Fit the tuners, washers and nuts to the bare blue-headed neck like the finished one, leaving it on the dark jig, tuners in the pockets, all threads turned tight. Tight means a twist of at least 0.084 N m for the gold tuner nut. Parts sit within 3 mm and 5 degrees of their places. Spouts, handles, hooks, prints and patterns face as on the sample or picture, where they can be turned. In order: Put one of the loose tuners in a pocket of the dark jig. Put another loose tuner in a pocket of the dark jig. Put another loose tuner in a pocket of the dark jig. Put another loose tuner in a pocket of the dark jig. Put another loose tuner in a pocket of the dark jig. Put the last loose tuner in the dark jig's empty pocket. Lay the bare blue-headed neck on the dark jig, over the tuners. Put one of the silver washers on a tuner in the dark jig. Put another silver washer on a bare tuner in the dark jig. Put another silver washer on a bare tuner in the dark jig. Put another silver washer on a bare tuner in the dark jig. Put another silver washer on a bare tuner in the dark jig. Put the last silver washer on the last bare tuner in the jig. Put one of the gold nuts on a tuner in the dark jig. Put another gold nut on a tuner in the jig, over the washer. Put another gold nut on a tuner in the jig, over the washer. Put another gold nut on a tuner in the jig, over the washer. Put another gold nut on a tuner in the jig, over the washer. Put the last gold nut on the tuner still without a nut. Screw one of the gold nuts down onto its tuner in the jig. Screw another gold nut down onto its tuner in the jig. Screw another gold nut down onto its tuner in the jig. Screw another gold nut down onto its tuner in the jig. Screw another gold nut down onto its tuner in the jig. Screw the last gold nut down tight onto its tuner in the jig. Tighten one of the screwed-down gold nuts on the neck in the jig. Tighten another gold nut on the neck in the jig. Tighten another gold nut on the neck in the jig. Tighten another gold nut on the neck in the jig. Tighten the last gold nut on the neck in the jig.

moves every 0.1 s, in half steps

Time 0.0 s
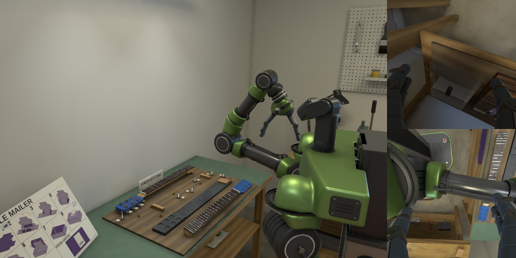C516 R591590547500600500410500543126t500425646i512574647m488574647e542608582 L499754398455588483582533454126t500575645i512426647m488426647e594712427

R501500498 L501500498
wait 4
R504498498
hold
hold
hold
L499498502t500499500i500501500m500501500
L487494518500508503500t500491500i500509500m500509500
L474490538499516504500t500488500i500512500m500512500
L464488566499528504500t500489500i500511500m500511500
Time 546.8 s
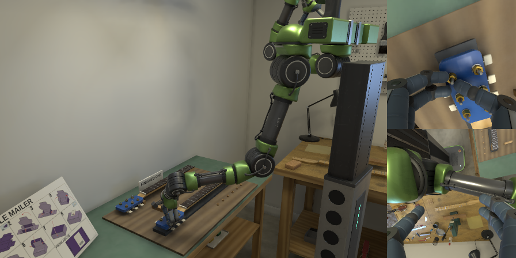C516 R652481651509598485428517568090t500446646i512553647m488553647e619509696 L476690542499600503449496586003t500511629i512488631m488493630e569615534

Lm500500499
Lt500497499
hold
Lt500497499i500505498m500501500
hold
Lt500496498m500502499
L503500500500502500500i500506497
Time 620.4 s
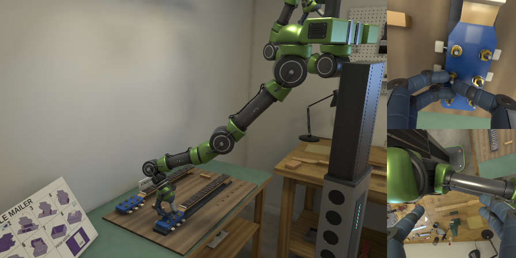C516 R651481651510598485428517568090t500446646i512553647m488553647e619509696 L470690554499600501585501447000t500509629i512488632m488499626e533596548

L502500501500524500500t500488492i500516490
L502500501500522500500m500503498
L503500500500520500500
L503500500500516500500
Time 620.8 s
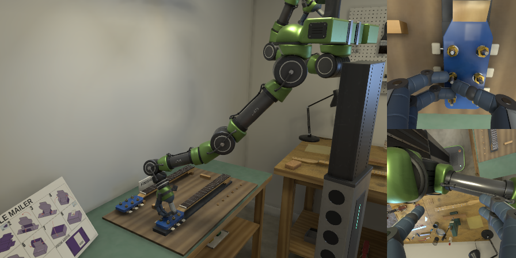C516 R652481651509598485428517568090t500446646i512553647m488553647e619509696 L470690554499600501577501437000t500509628i512488632m488500626e534596549

L503500500500512500500
L503500500500508500500
L503500500500508500500
L503500500500508500500
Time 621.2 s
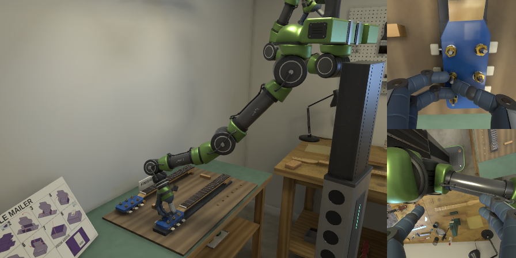C516 R652481651510598485428517568090t500446646i512553647m488553647e619509696 L470690554500600501574501433000t500509628i512488632m488500626e534597549

L503500500499508502500
L503500500502508501500
L503500500502508501500
L503500500500508500500
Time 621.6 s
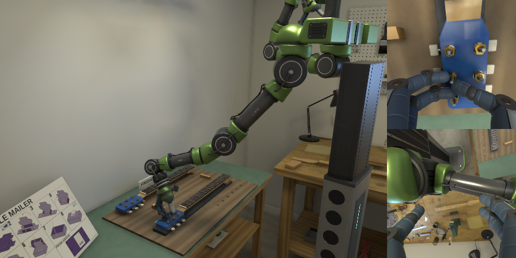C516 R652481651510598485428517568090t500446646i512553647m488553647e619509696 L470690554499600502572502430000t500509628i512488632m488500626e535597549

L503500500500508500500
L503500500500510500500
L503498500500498500500
hold
